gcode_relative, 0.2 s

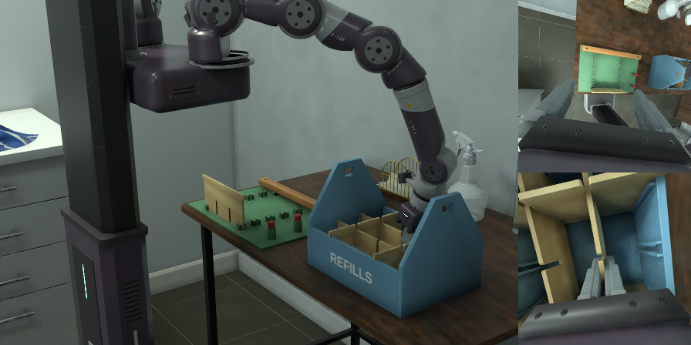R 396 -394 63, 2 34 -94, 100 -5 0, 10. L 351 304 448, 25 -30 -92, -13 -95 28, 94. Base. Camera -675 -1377 701, 54 79 -30, 82 -57 -3

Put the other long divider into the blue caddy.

T1 G91 G1 X-1.1 Y-0.5 Z-0.4 A-0.1 B0.0 C-0.2 S29.7
